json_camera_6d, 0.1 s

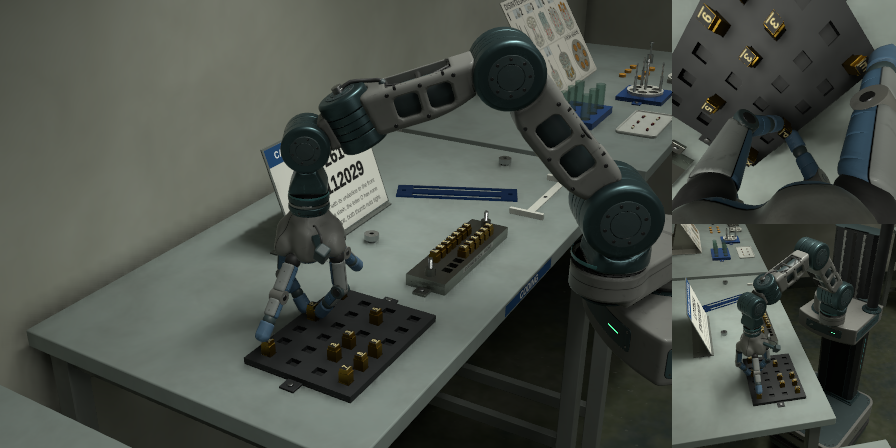R -35 123 1330, 2 91 42, -83 -21 51, 10, tips 0 -14 157, 123 0 139, 0 15 157, -123 0 139. Base. Camera 1604, -3 -91 -42
{"arm": {"position": [-0.035, 0.123, 1.330], "rotation": [-0.553, 0.363, -0.750, -0.833, -0.214, 0.510], "gripper": 0.010, "thumb": [0.000, -0.014, 0.157], "index": [0.123, 0.000, 0.139], "middle": [0.000, 0.015, 0.157], "ring": [-0.123, 0.000, 0.139]}, "base": [0.000, 0.000, 0.000]}

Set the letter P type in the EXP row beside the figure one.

{"arm": {"position": [-0.035, 0.110, 1.323], "rotation": [-0.553, 0.363, -0.750, -0.833, -0.214, 0.510], "gripper": 0.000, "thumb": [0.000, 0.013, 0.138], "index": [0.117, 0.000, 0.144], "middle": [0.000, -0.025, 0.124], "ring": [-0.117, 0.000, 0.144]}, "base": [0.000, 0.000, 0.000]}
